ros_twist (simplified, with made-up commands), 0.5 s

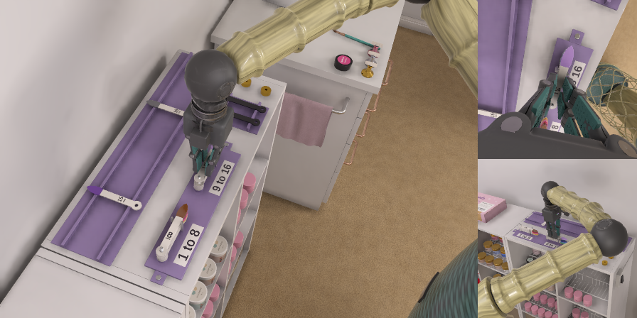R 670 45 56, 0 0 -100, -95 -33 0, 13. Camera 289 515 862, 33 -51 -79, -77 -63 9

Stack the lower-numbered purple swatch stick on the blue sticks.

twist: {linear: {x: 0.000, y: 0.000, z: -0.024}, angular: {x: 0.00, y: 0.00, z: 0.00}}
gripper: {position: 0.000}
